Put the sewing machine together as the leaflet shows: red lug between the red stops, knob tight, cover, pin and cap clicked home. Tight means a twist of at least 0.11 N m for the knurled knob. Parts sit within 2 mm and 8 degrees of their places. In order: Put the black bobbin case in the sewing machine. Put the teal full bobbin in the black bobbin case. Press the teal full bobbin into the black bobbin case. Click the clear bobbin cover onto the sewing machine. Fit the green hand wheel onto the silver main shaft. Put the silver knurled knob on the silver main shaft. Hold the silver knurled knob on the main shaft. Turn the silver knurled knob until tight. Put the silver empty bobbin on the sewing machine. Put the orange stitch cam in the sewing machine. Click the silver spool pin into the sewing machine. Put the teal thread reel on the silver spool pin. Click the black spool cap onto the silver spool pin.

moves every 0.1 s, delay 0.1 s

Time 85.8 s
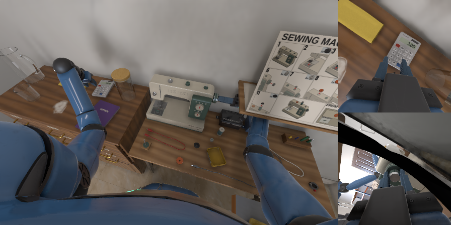C554 R566637375404500527514584552031e585627289 L378634398490587549598500519036e417626310

R499500498447500516515
R499499498468500509508
R499499498494499502500
R499499498523499494500
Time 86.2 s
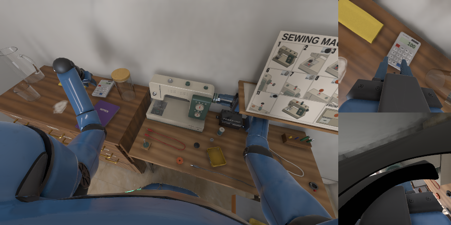C554 R566637375404500527496599484031e585627289 L378634398490587549598500519036e417626310

R500499499545500487500
R500500500554501484500
R501500501555500483500
R500500500555500484500
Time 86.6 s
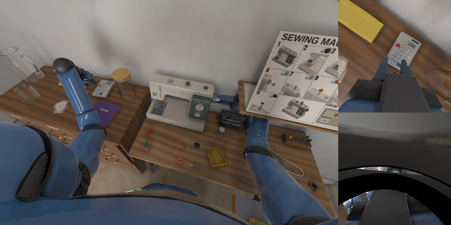C554 R566637375404500527508595529039e585627289 L379634398490586549598500519036e417626311

R500499500555500484500
R500500500555500484500
R500499500555500483500
R500500499555500484500
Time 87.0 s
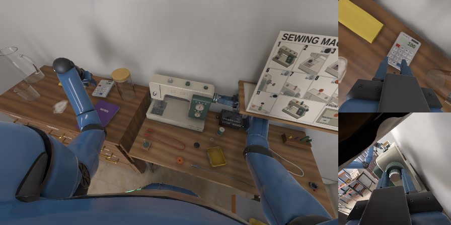C554 R566637375404500527524539589039e585627289 L378634398490587549598500519036e417626310

R500500499552500485485
R500500500534501490500
R500500500513501496500
R500499500503500499500
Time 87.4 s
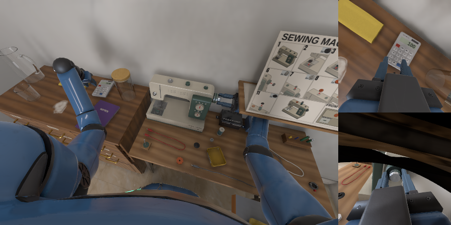C554 R566637375404500527524457587039e585627289 L378634398490587549598500519036e417626310

hold
R500500499
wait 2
R500500499500500500490
hold
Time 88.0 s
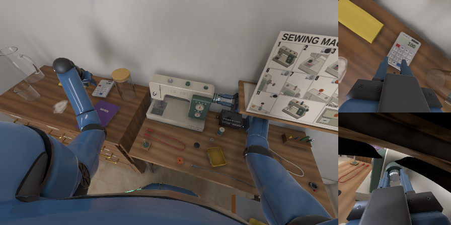C554 R566637375404500527524454586031e585627289 L379634398490587549598500519036e417626310

hold
R500500499476500507500
R500500499452500514500
R500500499444500517500
R500500499443500517500
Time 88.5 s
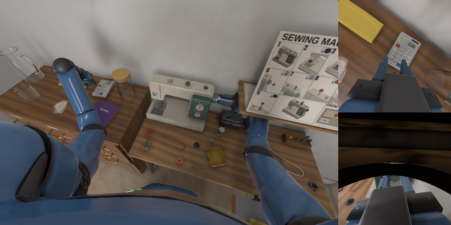C554 R566637375404500527527489596031e585627289 L379634398490587549598500519036e417626310

R500500499443500517500
R500500499443500517500
R500500499443500517500
R500500498443500517500
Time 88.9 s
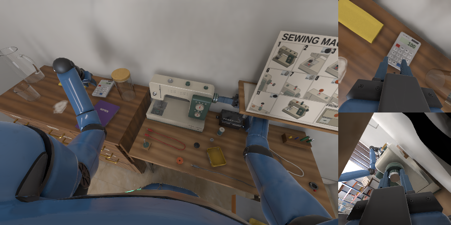C554 R566637375404500527519570569031e585627289 L378634398490587549598500519036e417626310

R500500498443500517500
R499500498447500516514
R500499498468500510508
R500499498494500502500
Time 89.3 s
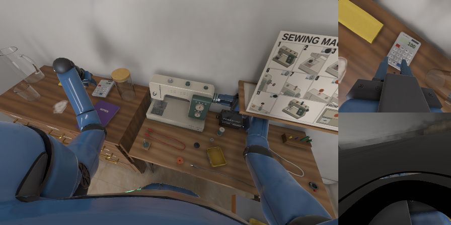C554 R566637375404500527498600493031e585627289 L378634398490587549598500519036e417626310

R500499498523499494500
R500499498544499487500
R500499500553500484500
R500500500555500484500
